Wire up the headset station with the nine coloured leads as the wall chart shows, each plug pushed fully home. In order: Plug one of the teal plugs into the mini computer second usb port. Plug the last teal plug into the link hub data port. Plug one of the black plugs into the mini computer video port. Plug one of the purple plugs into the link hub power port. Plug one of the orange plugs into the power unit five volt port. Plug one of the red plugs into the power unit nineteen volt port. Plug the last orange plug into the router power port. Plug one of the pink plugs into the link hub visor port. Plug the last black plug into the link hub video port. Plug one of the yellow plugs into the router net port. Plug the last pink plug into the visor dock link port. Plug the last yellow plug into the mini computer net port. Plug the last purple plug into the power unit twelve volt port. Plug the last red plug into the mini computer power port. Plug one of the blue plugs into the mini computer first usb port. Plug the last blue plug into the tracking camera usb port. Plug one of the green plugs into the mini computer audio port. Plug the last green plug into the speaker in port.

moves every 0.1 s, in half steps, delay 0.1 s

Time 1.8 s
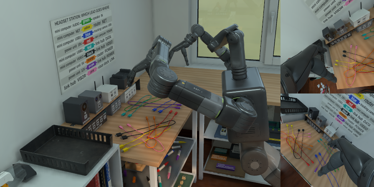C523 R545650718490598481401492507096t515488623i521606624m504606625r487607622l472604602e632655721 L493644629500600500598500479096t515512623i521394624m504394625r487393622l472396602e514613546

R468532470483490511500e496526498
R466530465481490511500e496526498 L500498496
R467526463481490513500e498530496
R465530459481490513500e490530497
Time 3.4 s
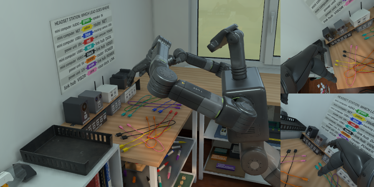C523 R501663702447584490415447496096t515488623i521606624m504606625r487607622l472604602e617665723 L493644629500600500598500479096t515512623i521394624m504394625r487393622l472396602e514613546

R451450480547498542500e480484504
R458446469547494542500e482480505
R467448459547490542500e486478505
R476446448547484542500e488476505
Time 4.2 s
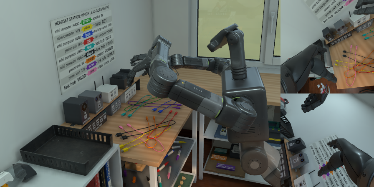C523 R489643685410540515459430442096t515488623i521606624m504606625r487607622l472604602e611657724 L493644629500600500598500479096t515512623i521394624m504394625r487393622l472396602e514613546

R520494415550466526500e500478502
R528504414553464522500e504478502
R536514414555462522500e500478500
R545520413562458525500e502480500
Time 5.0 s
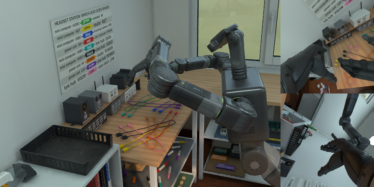C523 R505647650403500477523506403096t515488623i521606624m504606625r487607622l472604602e611649725 L493644629500600500598500479096t515512623i521394624m504394625r487393622l472396602e514613546

R564532447604448558500e500476502
R563534461606444562500e500478500
R558540478608444560500e500484502
R548542496604444558500e498484502
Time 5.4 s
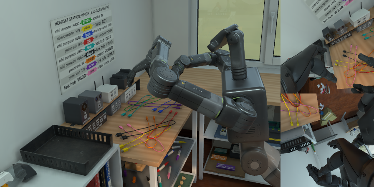C523 R518655641421493439534577446096t515488623i521606624m504606625r487607622l472604602e611646725 L493644629500600500598500479096t515512623i521394624m504394625r487393622l472396602e514613546

R541544513602446554500e498482502
R532540528599448547500e500484500
R527536542595454541500e498484498
R520530552594458535500e500484498
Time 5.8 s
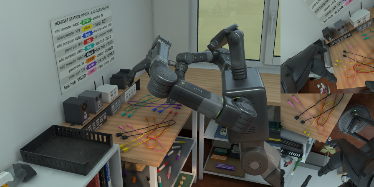C523 R526664646446520418509598518096t515488623i521606624m504606625r487607622l472604602e611643724 L493644629500600500598500479096t515512623i521394624m504394625r487393622l472396602e514613546

R516520559588462529500e502484498 Le502498500
R511512565583466522500e500486496
R507504567577472516500e500486498
R505494567573478513500e504486500
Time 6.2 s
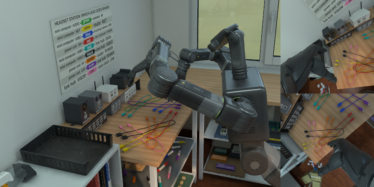C523 R528669660458557429483572567096t515488623i521606624m504606625r487607622l472604602e612640724 L493644629500600500598500479096t515512623i521394624m504394625r487393622l472396602e514613546

R507488565567482511500e502488498
R509484561562484507500e504490498
R508480557556488504500e502488498
R508478551550492504500
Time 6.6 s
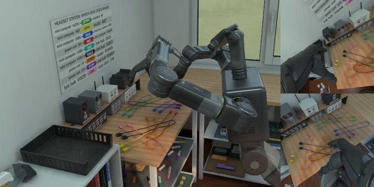C523 R530668674461580454470536588096t515488623i521606624m504606625r487607622l472604602e613637724 L493644629500600500598500479096t515512623i521394624m504394625r487393622l472396602e514613546

R507476547544494503500
R509478541538496501500
R510478533530498500500
R508478527526500500500
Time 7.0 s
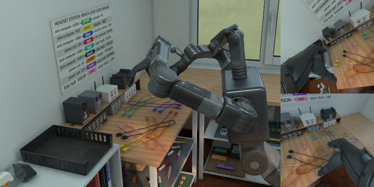C523 R531664684461589476467511594096t515488623i521606624m504606625r487607622l472604602e613637724 L493644629500600500598500479096t515512623i521394624m504394625r487393622l472396602e514612546

R506482521520500499500
R505486514514500499500
R505492508510500499500
hold
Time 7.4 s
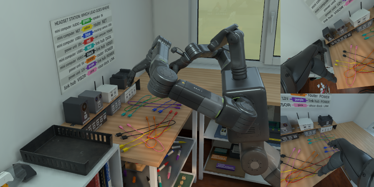C523 R532662688462591486467501594096t515488623i521606624m504606625r487607622l472604602e613636724 L493644629500600500598500479096t515512623i521394624m504394625r487393622l472396602e514612546

hold
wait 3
R502496496
R502494494e506494500
hold
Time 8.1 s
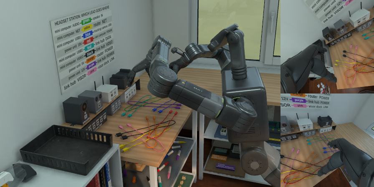C523 R532662688462592487467500594096t515488623i521606624m504606625r487607622l472604602e613636724 L493644629500600500598500479096t515512623i521394624m504394625r487393622l472396602e514612546

hold
hold
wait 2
L498496498502502502500
L494494502504504506500
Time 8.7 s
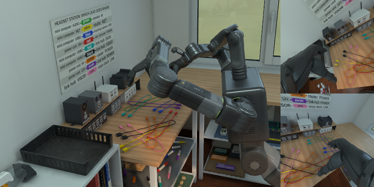C523 R532661687462591487467500594096t515488623i521606624m504606625r487607622l472604602e613635724 L493644629500600500598500479096t515512623i521394624m504394625r487393622l472396602e514613546

L486488503503506510500
L480484504505510514500
L471476508506514521500
L465472509508518527500
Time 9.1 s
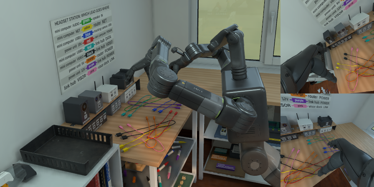C523 R532661688462591487467500594096t515488623i521606624m504606625r487607622l472604602e613635724 L490642630493600503596508474096t515512623i521394624m504394625r487393622l472396602e514613544

L459464511510524533500e500494478
L457456511509528539500e500492472
L455446511507530545500e500494470
L459440511504534550500e500494470
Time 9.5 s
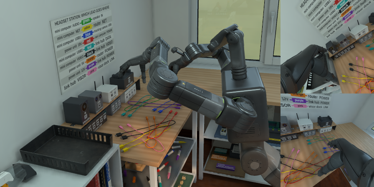C523 R532661687462591487467500594096t515488623i521606624m504606625r487607622l472604602e613635724 L480634633471595511586531459096t515512623i521394624m504394625r487393622l472396602e514611539

L461432511502536556500e501496466
L469424510497540564500e501496462
L479424506493542570500e501498460
L492420503488544575500e503496454
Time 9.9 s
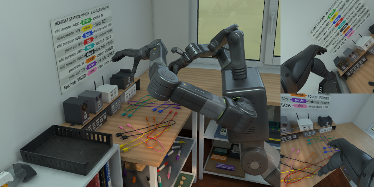C523 R532661687462592487467500594096t515488623i521606624m504606625r487607622l472604602e613635724 L471620636440577522554559440096t515512623i521394624m504394625r487393622l472396602e514610531

L504422502484544581500e506496452
L520430501477546587500e506500450
L536440499473546590500e506502450
L551452492467546596500e508502446
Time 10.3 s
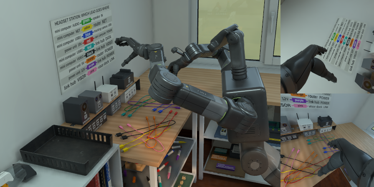C523 R532661687462591487467500594096t515488623i521606624m504606625r487607622l472604602e613635724 L472604638415539537496564423096t515512623i521394624m504394625r487393622l472396602e515610521

L561468485462544599500e512500441
L570484473458542605500
L577502462454540611500
L580522448449538617500
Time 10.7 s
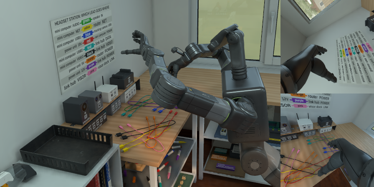C523 R532661687462591487467500594096t515488623i521606624m504606625r487607622l472604602e613635724 L485597636419492558441518421096t515512623i521394624m504394625r487393622l472396602e518610509

L579542434447536622500
L572562421443536622500
L561580410441534618500e540514419
L547596401437532616500e542520421
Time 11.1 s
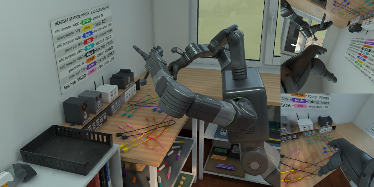C523 R532661687462591487467500594096t515488623i521606624m504606625r487607622l472604602e613635724 L501606624457466584443438446096t515512623i521394624m504394625r487393622l472396602e526612493

L530608394434530609500e541524429
L513612385430530603500
L499612378429528595500
L488604371427524587500
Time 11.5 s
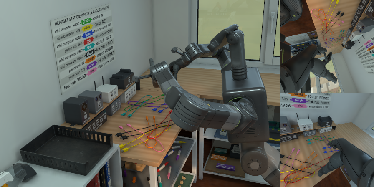C523 R532661687462591486467500594096t515488623i521606624m504606625r487607622l472604602e613635724 L508629603496492600500400492096t515512623i521394624m504394625r487393622l472396602e535617478

L480594368426520577500
L472582364427516569500
L470570363427514561500
L470556367430510551500
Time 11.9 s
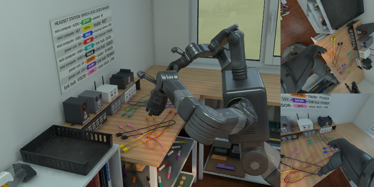C523 R532661687462591487467500594096t515488623i521606624m504606625r487607622l472604602e613635724 L504649576501541591550421535096t515512623i521394624m504394625r487393622l472396602e544623468

L474544370433506543500
L477532378439502538500
L482522388444498530500
L488514397450496524500
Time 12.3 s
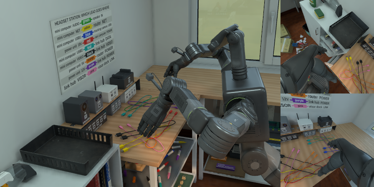C523 R532661687462591487467500594096t515488623i521606624m504606625r487607622l472604602e613635724 L499658553489572569569456557096t515512623i521394624m504394625r487393622l472396602e550628463

L493508409454494521500
L496504421463494515500
L499500436467494512500
L500500448475494508500
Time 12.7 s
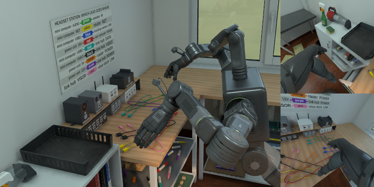C523 R532661687462591487467500594096t515488623i521606624m504606625r487607622l472604602e613635724 L497661531475588540571488569096t515512623i521394624m504394625r487393622l472396602e556635459

L503498464481496507500
L502500476488496503500
L501498488
hold
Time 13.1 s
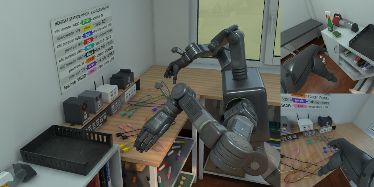C523 R532661687462591487467500594096t515488623i521606624m504606625r487607622l472604602e613635724 L497661524471591528569500572096t515512623i521394624m504394625r487393622l472396602e558637458

hold
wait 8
Ri499500500m500496500
Ri497500500m500476497r500484501l500495502
Ri496500500m501449480r500456492l502471507
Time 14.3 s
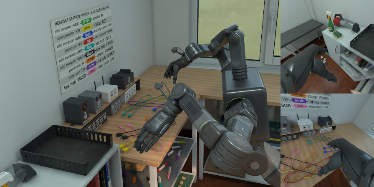C523 R532661687462591487467500594096t515488623i521606624m504604625r487606622l472604602e613635724 L497661524471591528569500572096t515512623i521394624m504394625r487393622l472396602e558637458

Ri495500500m502445456r502438465l506442492
Rm502465456r503451448l507441464
Rm501487473r503477457l505466455
Rr501496479l501492465
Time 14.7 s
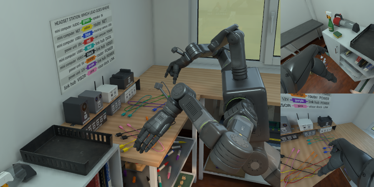C523 R532661687462591487467500594072t515488623i515605624m506545580r490540575l479538575e613635724 L497661524471591528569500572096t515512623i521394624m504394625r487393622l472396602e558637458

Rm500499495l500500488
Rr500501496l501500495
Rt500501500i500495501
R491504511t500506502i500488502l500501498
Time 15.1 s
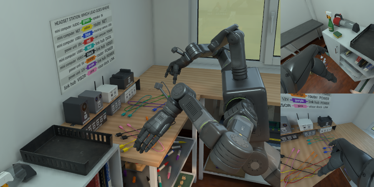C523 R532661687462591487467500594071t515488623i515604624m506544575r490540567l479539561e613635724 L497661524471591528569500572096t515512623i521394624m504394625r487393622l472396602e558637458

R478512526t500511501i500483497r500500499
R476524550500498498500t500514501i500486494
R485536569502494496500t500512498i500488487
R500548584503490492500t500509493i501489485
